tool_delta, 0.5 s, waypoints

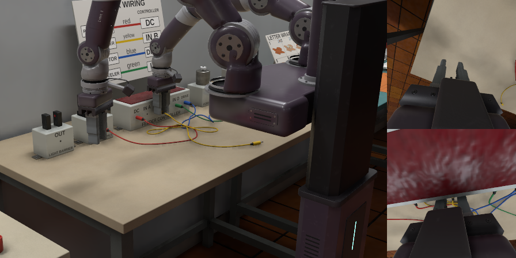R -99 558 1789, 0 100 0, 64 0 77, 28. L -239 486 1308, 1 100 0, 33 0 94, 28. Base. Camera 613, 1 33 94, 100 -2 0

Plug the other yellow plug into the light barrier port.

R451528464 L465546507500500526500 B500500500
